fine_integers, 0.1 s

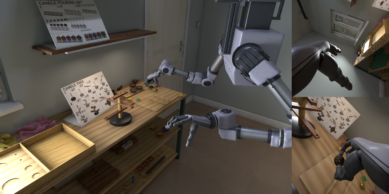R 535 -425 174, 2 -1 -100, 99 -13 2, 17, tips 15 23 108, 23 68 110, 5 44 66, -12 41 59, -27 39 54. L 314 365 310, 59 53 -61, -77 13 -62, 96, tips 15 12 123, 26 -105 124, 5 -106 125, -16 -106 122, -40 -102 103. Base. Camera 341 1115 851, 14 -89 -44, -99 -16 1
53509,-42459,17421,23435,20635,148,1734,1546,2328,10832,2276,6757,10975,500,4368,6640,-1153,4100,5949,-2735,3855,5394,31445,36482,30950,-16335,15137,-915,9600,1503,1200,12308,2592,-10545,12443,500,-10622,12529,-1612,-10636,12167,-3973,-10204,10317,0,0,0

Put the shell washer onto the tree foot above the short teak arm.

56780,-38692,19207,22447,21791,205,285,1627,2619,10725,2282,6410,10858,500,4367,6691,-1140,4103,5940,-2710,3811,5430,31439,36487,30943,-16338,15155,-928,9600,1500,1194,12310,2592,-10540,12445,500,-10616,12531,-1612,-10635,12167,-3972,-10201,10319,10,-18,0
